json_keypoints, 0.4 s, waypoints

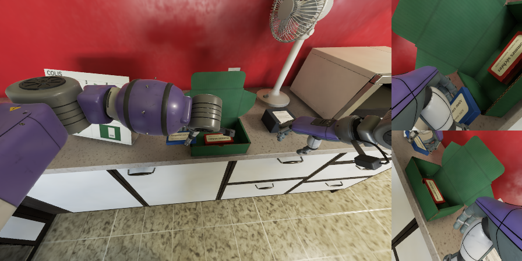R 401 -315 1043, 17 -9 -98, 80 59 9, 50, tips 15 14 125, 21 79 126, 4 79 125, -13 80 121. L 459 31 1018, 0 34 -94, -100 0 0, 50, tips 14 -14 125, 21 -80 125, 4 -79 126, -12 -74 122. Base. Head 0 46. Camera 133 0 1385, 69 0 -72, 0 -100 0
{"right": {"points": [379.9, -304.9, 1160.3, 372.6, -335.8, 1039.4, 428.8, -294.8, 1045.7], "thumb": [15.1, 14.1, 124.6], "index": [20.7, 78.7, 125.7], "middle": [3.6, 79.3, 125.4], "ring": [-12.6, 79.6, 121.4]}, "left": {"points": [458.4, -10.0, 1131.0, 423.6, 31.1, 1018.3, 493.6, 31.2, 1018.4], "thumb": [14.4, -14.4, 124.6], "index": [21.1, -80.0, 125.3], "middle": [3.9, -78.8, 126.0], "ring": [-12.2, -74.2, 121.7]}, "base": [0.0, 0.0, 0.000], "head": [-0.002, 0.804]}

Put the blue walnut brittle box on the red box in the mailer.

{"right": {"points": [380.1, -304.8, 1160.2, 372.7, -335.8, 1039.3, 429.1, -294.6, 1045.6], "thumb": [15.2, 13.9, 124.6], "index": [20.7, 78.8, 125.8], "ring": [-12.6, 79.8, 121.4]}, "left": {"points": [458.7, -9.9, 1131.1, 431.3, 31.3, 1018.4, 486.4, 31.4, 1018.5], "thumb": [13.5, -31.4, 121.8], "index": [20.6, -74.3, 124.6], "middle": [4.7, -67.4, 123.0], "ring": [-12.2, -74.4, 121.7]}, "base": [7.8, -47.1, 0.026]}
